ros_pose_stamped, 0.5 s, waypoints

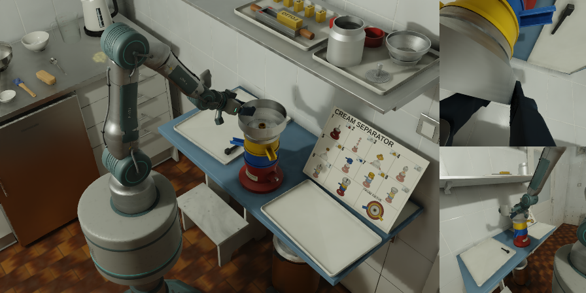R 535 94 308, 79 13 -59, -18 98 -1, 22. Base. Camera -201 -1200 1449, 32 67 -67, 89 -46 -4
pose: {position: {x: 0.5347, y: 0.0944, z: 0.3078}, orientation: {x: -0.082, y: 0.889, z: 0.034, w: 0.450}}
gripper: {position: 0.0220}
base: {forward: 0.0000, left: 0.0000, turn_left: 0.000}

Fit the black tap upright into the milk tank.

pose: {position: {x: 0.5030, y: 0.0989, z: 0.3620}, orientation: {x: -0.090, y: 0.888, z: 0.037, w: 0.450}}
gripper: {position: 0.0250}
base: {forward: 0.0001, left: -0.0001, turn_left: 0.000}
